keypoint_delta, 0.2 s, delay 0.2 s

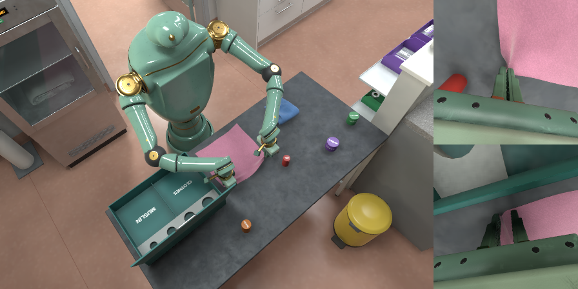R -59 1385 584, 0 100 -1, -59 1 81, 20. L 143 1372 735, 0 100 0, -58 1 81, 2. Base. Camera 1398, -6 86 50, 100 8 0

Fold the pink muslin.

R498505503496499504503499494 L500500500503501496498501503 B500500500
